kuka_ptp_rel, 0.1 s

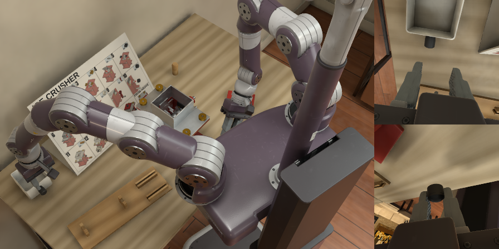R joints 0 41 42 108 -103 -33 116, 249 -68 76, -28 53 -80, -34 -83 -44, 23. L joints 43 64 -5 84 0 37 -34, 418 521 121, 0 0 -100, 15 -99 0, 44. Torso joints 817. Base. Camera -363 520 1364, 47 -32 -83, -57 -82 0

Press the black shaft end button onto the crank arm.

R: PTP_REL {A1 2.15, A2 -1.09, A3 -0.27, A4 -1.78, A5 -2.97, A6 -3.13, A7 -7.46}
R: GRIP(0.0)
